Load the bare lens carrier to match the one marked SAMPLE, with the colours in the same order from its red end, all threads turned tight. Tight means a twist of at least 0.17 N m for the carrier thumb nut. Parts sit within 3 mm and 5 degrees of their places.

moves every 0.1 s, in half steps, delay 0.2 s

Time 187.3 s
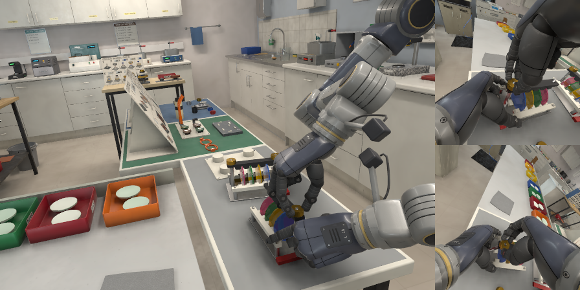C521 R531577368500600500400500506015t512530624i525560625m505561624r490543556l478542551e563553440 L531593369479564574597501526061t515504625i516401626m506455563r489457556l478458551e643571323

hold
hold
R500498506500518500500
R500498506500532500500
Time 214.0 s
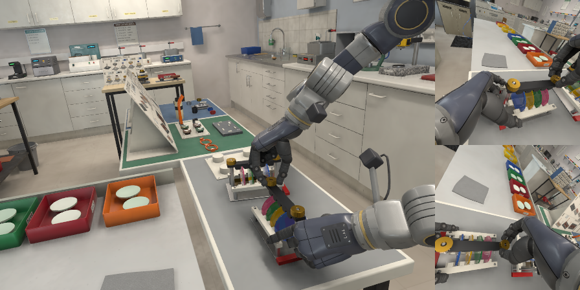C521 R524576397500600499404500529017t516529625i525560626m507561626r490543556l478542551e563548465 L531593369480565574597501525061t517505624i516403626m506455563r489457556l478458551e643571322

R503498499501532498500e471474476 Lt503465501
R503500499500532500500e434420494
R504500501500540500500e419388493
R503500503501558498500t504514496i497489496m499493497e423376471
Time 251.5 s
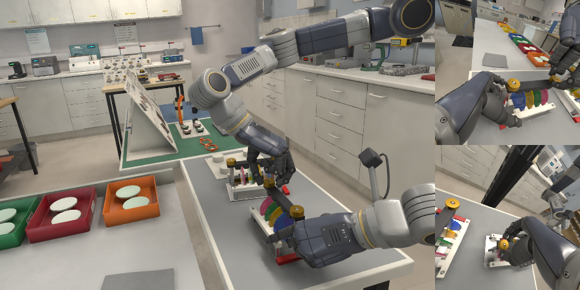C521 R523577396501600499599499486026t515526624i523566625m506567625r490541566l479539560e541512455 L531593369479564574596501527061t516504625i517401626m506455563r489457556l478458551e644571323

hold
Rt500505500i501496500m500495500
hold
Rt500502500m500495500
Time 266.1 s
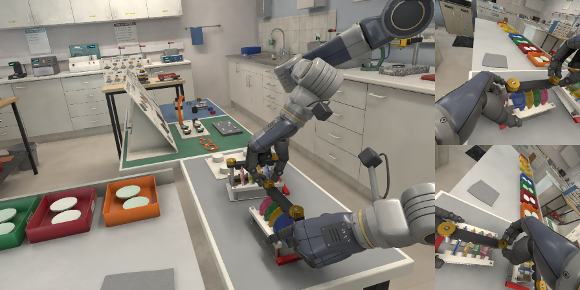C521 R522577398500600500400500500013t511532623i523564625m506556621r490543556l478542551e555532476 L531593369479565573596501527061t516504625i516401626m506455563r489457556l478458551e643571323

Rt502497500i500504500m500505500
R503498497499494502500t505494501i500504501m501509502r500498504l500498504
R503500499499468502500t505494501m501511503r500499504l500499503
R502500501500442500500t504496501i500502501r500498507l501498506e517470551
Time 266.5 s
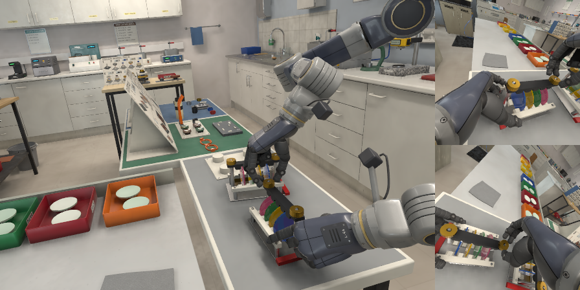C521 R522577397500600499400500498023t510527623i523567625m506562622r490543556l478542551e555531476 L531593369479564574596501527061t516504625i517401626m506455563r489457556l478458551e644571323

R502498501500430500500t502499500i500501500m500503501
R502498501500428500500r500499505l500500503
R502498501500428500500t500501500r500500502l500500502e513450544
R502498501498432499500r500500502l500500502
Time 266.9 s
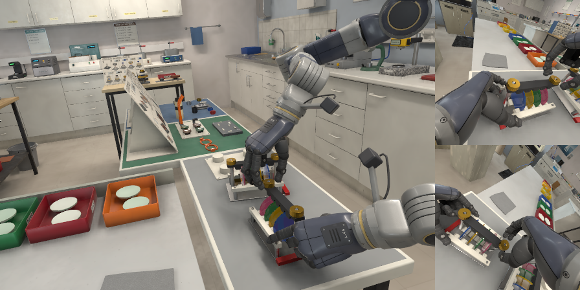C521 R522577396500600500410500456033t515522624i523570626m507571625r490540563l479539557e558526485 L531593369479564574596501527061t516504625i517401626m506455563r489457556l478458551e644571323

R502498501497458501500
hold
R502498501
hold
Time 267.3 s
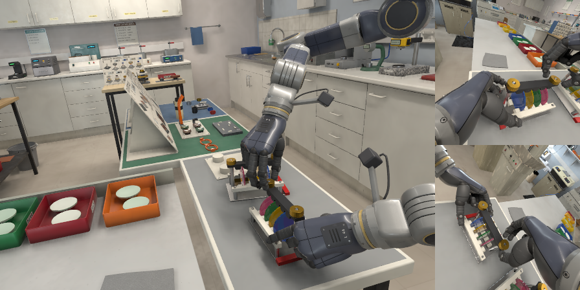C521 R523577396500600500434500425032t515523624i523570625m506570625r490540566l478540559e560517492 L531593369479564574596501527061t516504625i517401626m506455563r489457556l478458551e644571323

Rt500503500i500496500m500497500
R501498498t500511500i500489500m500489500
Rt501507499i500496499m500497499
Rt500501500i500497500m500499500
Rt500502499i500498499m500499500
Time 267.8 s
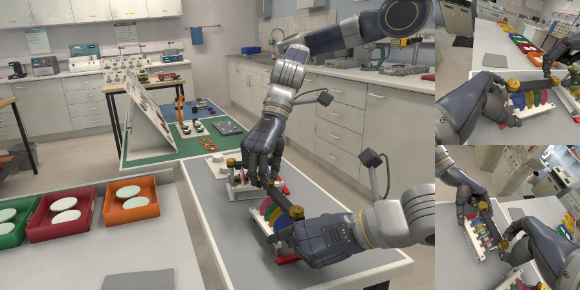C521 R522577396500600500434500425021t515528625i523563626m506564625r490540566l478540559e560517492 L531593369479564574596501527061t516504625i517401626m506455563r489457556l478458551e644571323

Rt501515496i499491498m499492498r500500498l501500499
R501500498500502500500t503527491i498486496m499487495r500500497l501500497
Rt503532487i498484494m499486494
Rm500489495r500500497
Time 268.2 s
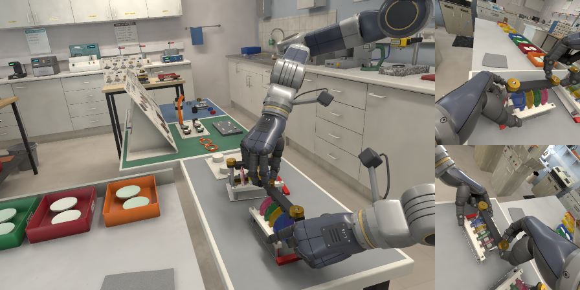C521 R522577396500600500434500425019t515528624i524562625m506562624r490540565l478540559e560517492 L531593369479564574596501527061t516504625i517401626m506455563r489457556l478458551e644571323

Rt503532487r500500497l500500498
Rl500500498
Rt503531487r500500497l500501498
Rt503530488l501501498
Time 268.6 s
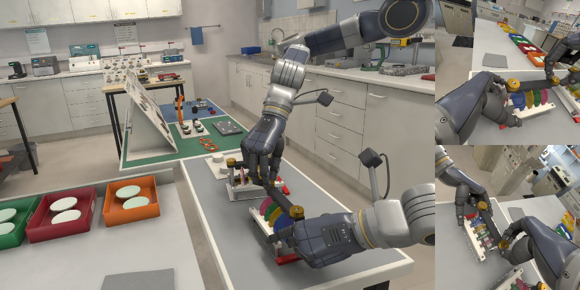C521 R522577396500600500433500426016t515529624i525560625m506560624r490540561l479540555e560517492 L531593369479564573596501527061t516504625i517401626m506455563r489457556l478458551e644571323

Rt503529489i497486495m499490496r500501497l500501498
Rt502528489i497487495m499491496l500501498
R503498499500502500500t502527490
R501498498500514500500r500501499l500501498e496504494
R501500498500526500500t503526491i497487496m500492497
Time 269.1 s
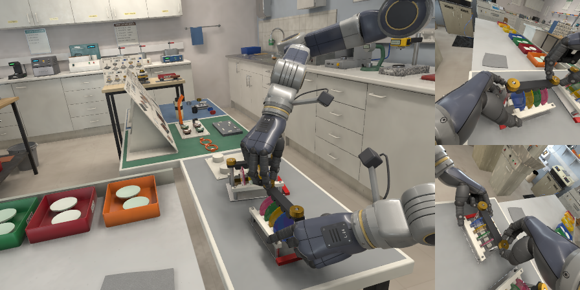C521 R522577396500600500432500426016t515530624i524561625m505560624r490541557l478541552e560517492 L531593369479564574596501527061t516504625i517401626m506455563r489457556l478458551e643571323

R501500498500534500500i497488496r499501499
R500498500500536500500r499501499
R500498500500536500500t506525491i498489496
R499500502502534501500r500501499e490518477
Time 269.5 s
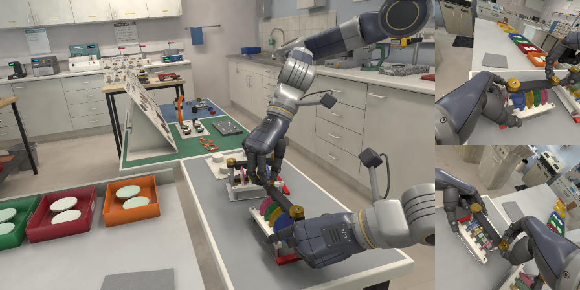C521 R523577396501600499417500444016t511530624i524560625m506561625r490542556l478542551e560522489 L531593369479564574596501527061t516504625i517401626m506455563r489457556l478458551e643571323

R499500502501522503500t509523492i498490496
R499498502499510502500t511522493
Rm500491496
Rt512522493
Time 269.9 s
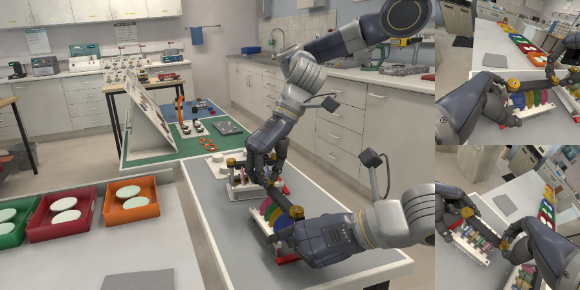C521 R523577396500600499409500458015t509530624i524559625m506561625r490543556l478542550e559525486 L531593369479564574596501527061t516504625i517401626m506455563r489457556l478458551e643571323

R499498502500504500500
R499498502500516500500
R499500502502530501500t513523492 Lt498467500i500538500
R499500502502536501500
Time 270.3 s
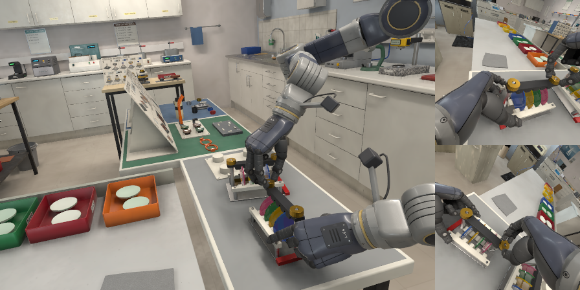C521 R522577396500600499408500460016t510530624i524560625m506561625r490543556l478542550e559525486 L531593369479564574596501527061t516504625i517401626m506455563r489457556l478458551e644571323

R501498498500536500500e484512468
R501498496500524500500t513524491i497487495m500494497
hold
hold
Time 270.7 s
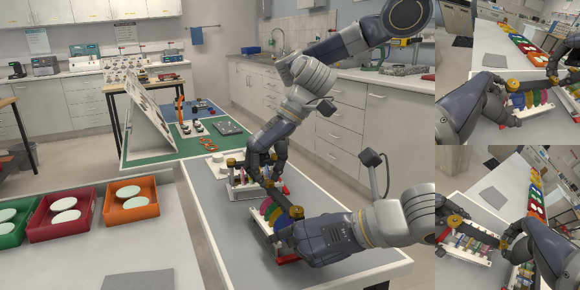C521 R522577397500600500401500485014t510530624i524561625m506558623r490543556l478542550e556528480 L531593369479564574596501526061t515504625i515401626m506455563r489457556l478458551e643571323

R501498496500516500500t515525491
R502498494500530500500
R503498493500524500500
Rt516524491i497486495m500498500
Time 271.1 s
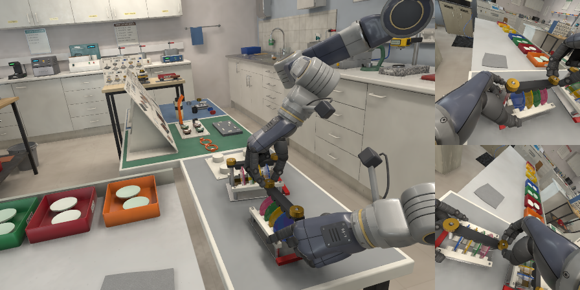C521 R522577397500600500400500496013t510531623i524561625m506556622r490543556l478542550e555530477 L531593369479565573596501526060t515504625i515401626m506455563r489457556l478458551e643571323

hold
hold
R501498492t509512497i499492498m500499500
R502498494t500499500i501500500m500500499
R502498494498498499500t500498500i500501500m500501500
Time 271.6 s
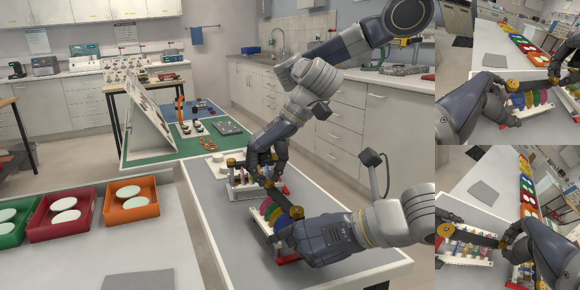C521 R522577397500600500400500500013t511531623i523561625m506556623r490543556l478542550e555531476 L531593369479565573596501526060t515504625i515401626m506455563r489457556l478458551e643571323

Rt501498500i500503500m500503500
Rt502497500i500504500m500504500
R504498495500494500500t503494500i500507500m500510501r500499502l500499501
R503500497500468500500t505494501m500512502r500497503l501498505e506482528
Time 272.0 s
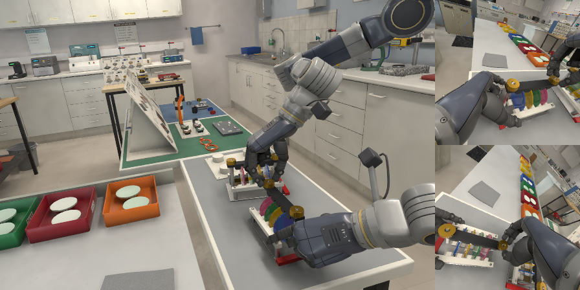C521 R522577397500600500400500499018t509528624i524563625m506558623r490543556l478542550e555531476 L531593369479564574596501526061t515504625i515401626m506455563r489457556l478458551e643571323

R503500499500442500500t505497501i500504500m500510502r500498506l500498504
R502498501499430502500m500504501r500499504l501498506
R504498501499428502500t501501500e520456555
R504500501500426500500r500500502l501500504
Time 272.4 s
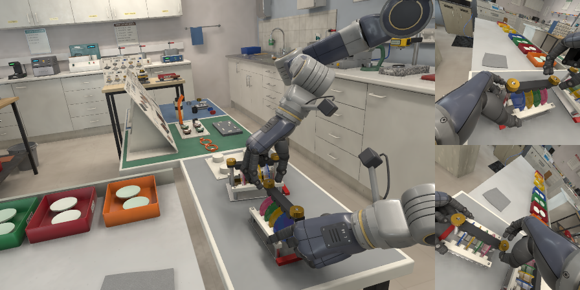C521 R522577396500600500405500469033t514522624i524570625m506570625r490540560l478540554e557528482 L531593369479564574596501526061t515504625i515401626m506455563r489457556l478458551e643571323

R502498501500432500500t500501500r500500502l500500502
R500496500498460499500r500500502l500500502
R500498500498486499500r500500502 Lt498468500i503538501
Rr500500502
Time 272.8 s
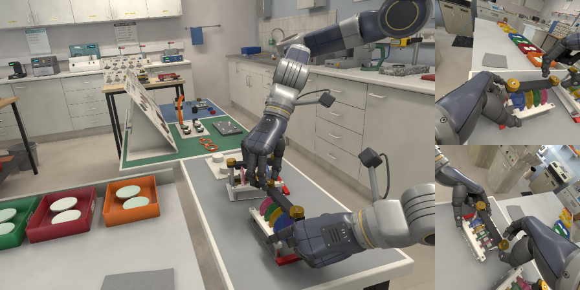C521 R522577396500600500433500426032t515523624i524570625m506570625r490540563l478539559e560516492 L531593369479564574596501526061t515504625i515401626m506455563r489457556l478458551e643571323

Rr500500502
hold
hold
R504498500
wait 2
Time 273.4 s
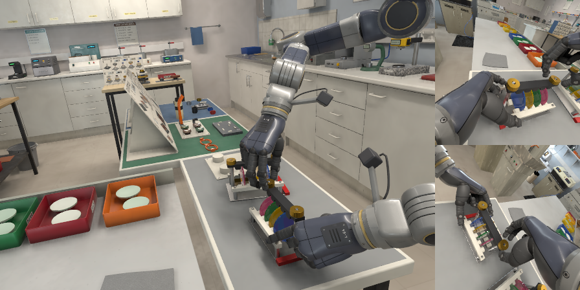C521 R522577396500600500434500425032t515523624i524570625m506570625r490540566l479539560e560516492 L531593369479564574596500527061t516504625i517401626m506455563r489457556l478458551e644571323

hold
R501500498t500509500i500491500m500493501
Rt500503499i500498499m500499500
R503500499t501514497i499493498m500494498r500500498l500500498
Rt502523492i498491497m500491496r500500497l501500497
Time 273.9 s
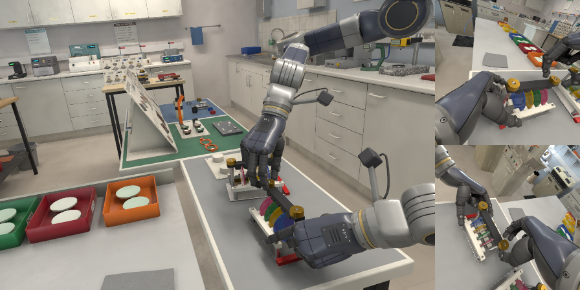C521 R522577396500600500434500425029t515525625i524568626m506569625r490540566l479539560e560516492 L531593369479564574596500527061t516504625i517401626m506455563r489457556l478458551e644571323

R501500498499502502500t504531488i498486496m499487495r500500497
R499498497r500500497l501501497
Rt503530488i499487496m500491497r500500497
R499498497500502500500l500500498
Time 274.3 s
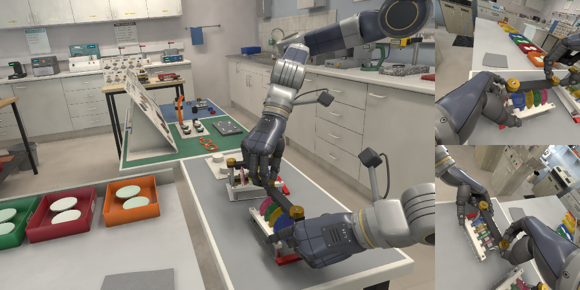C521 R523577396500600500433500426017t515530623i523562624m506562623r490540563l479539557e560517492 L531593369479565573596501527060t515503625i517401626m506455563r489457556l478458551e643571323

Rr500500497l500500498
Rl500500498
Rr500501497l500501498 Lt499468500i500539500
hold
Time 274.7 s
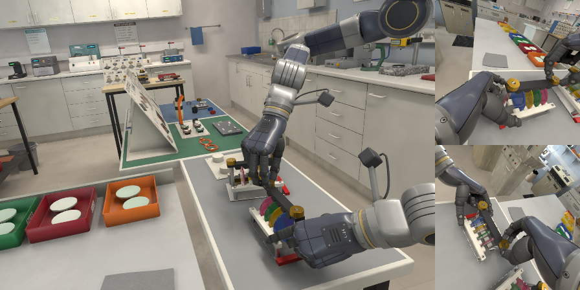C521 R523577396500600500432500426016t515531624i524562624m506562624r490540559l479540554e560517492 L531593369479564574596500527060t515503625i517401626m506455563r489457556l478458551e643571323

hold
R500498496500514500500r500501499l500501498
R500498496500528500500e494516487
R499498497500532500500
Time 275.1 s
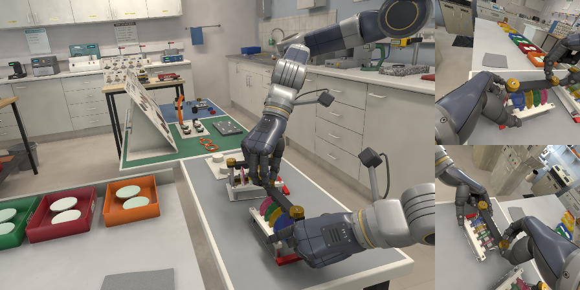C521 R523577396500600500431500427016t515530624i524562624m506562624r490541557l478541552e560517492 L531593369479564574596501527060t515504625i516401626m506455563r489457556l478458551e643571323

R499498497500536500500t506530488m499491496r499501499
R498498499499538502500
R498498499499534502500
R498498499499522502500t510530488m500490495r500501500
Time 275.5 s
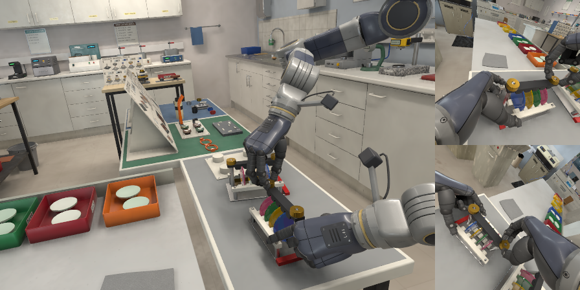C521 R523577396501600500413500450016t510531623i524560624m506562624r490542556l478541551e559523488 L531593369479564574596501526060t515504625i516401626m506455563r489457556l478458551e643571323

hold
Rt513529488m499489495
hold
R497498501502504501500t514529488
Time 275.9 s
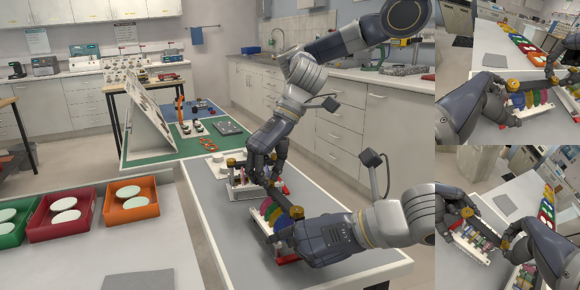C521 R523577396500600499409500458015t509531623i524560624m506563624r490543556l478541551e559525486 L531593369479564574596501526060t515504625i516401626m506455563r489457556l478458551e643571323

R497498501502518501500e490502486
R496498499500530500500t514529487i497488495
R496498499500536500500
R497498501500536500500t516530487i496488495
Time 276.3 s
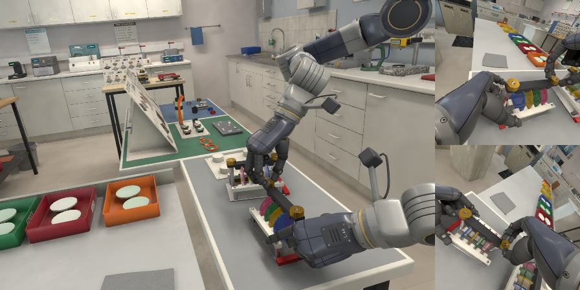C521 R523577396500600500405500468015t509532623i525560624m505562623r490543556l478541551e557526483 L531593369479564574596501526060t515504625i516401626m506455563r489457556l478458551e643571323

R499498497499524502500
Rt517529488i496485494m501493497
hold
hold
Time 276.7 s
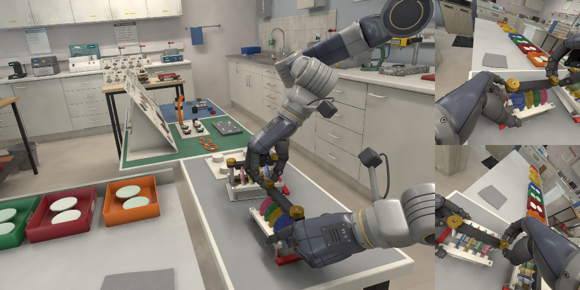C521 R523577397500600500401500485014t509532623i524562624m505560623r490543556l478541551e556529480 L531593369479565574596501527060t515504625i515401626m506455563r489457556l478458551e643571323

R500498494500518500500t518529487e486502480
R500498494500532500500
R502496490500522500500
Rt518529487m499497499
